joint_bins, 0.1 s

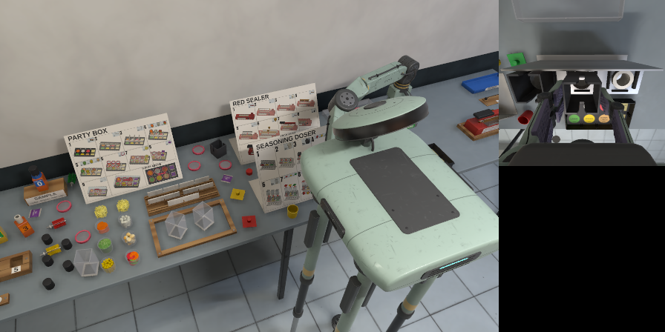R joints 23 114 99 59 -115 -95 -81, 607 -510 966, 0 0 -100, 0 -100 0, 55. Torso joints 611. Base. Camera -509 607 2107, 65 -24 -72, -35 -94 0

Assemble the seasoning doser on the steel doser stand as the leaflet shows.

129 126 129 126 129 128 129 97 128 128 128 128
